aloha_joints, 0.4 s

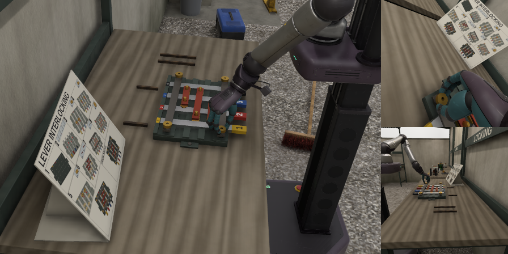R joints -74 67 -41 127 -24 -46 58, 384 223 62, 0 0 -100, 86 52 0, 21, tips 15 28 125, 24 63 125, 6 64 124, -10 42 56, -22 42 51. Torso joints 843. Base. Camera 513 1410 951, -2 -80 -60, -100 -2 5
[-1.286, 1.173, -0.717, 2.222, -0.412, -0.805, 1.005, 0.22, 0.015, 0.028, 0.125, 0.024, 0.063, 0.125, 0.006, 0.064, 0.124, -0.010, 0.042, 0.056, -0.022, 0.042, 0.051, 0.843, 0.000, 0.000, 0.000]

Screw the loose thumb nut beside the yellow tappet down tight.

[-1.557, 1.183, -0.741, 2.052, 0.263, 0.092, 1.401, 0.06, 0.017, 0.051, 0.117, 0.023, 0.056, 0.123, 0.006, 0.056, 0.121, -0.011, 0.042, 0.057, -0.022, 0.042, 0.051, 0.844, 0.000, 0.000, 0.000]
